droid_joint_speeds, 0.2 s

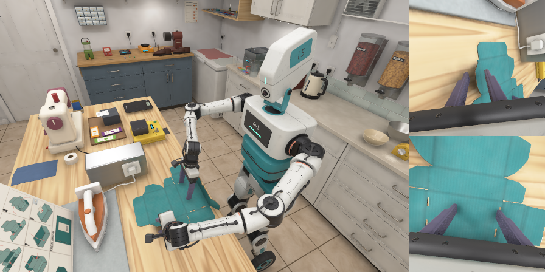R joints 83 15 -91 89 75 -85 73, 494 -19 16, 16 0 -99, 2 -100 0, 100. L joints 81 28 -92 43 131 -64 6, 658 143 34, 15 -66 -74, 2 -74 67, 40. Torso joints 398. Base. Camera 704 656 874, -33 -73 -59, -92 38 4

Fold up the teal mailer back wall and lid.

[0.01, 0.00, 0.01, 0.00, 0.01, -0.01, 0.00, 0.22, 0.05, -0.05, -0.12, 0.04, 0.08, 0.08, 0.05, 0.69, -0.009, 0.000, 0.000, 0.00]
